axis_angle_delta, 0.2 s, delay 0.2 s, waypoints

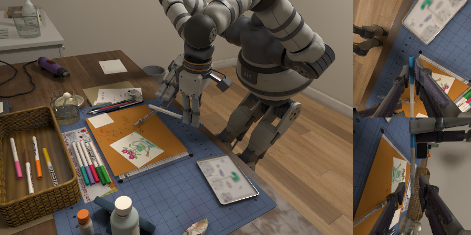R 520 99 119, 79 46 -42, 36 21 91, 28. L 499 215 117, -7 -5 -100, 86 49 -9, 9. Camera 844 672 497, -45 -70 -56, -86 51 6

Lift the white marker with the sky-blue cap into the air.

right position: 0.9 0.5 -0.4
left position: -0.1 0.0 0.0; rotation: 0.28 0.95 0.14 0.2; gripper: 0.0
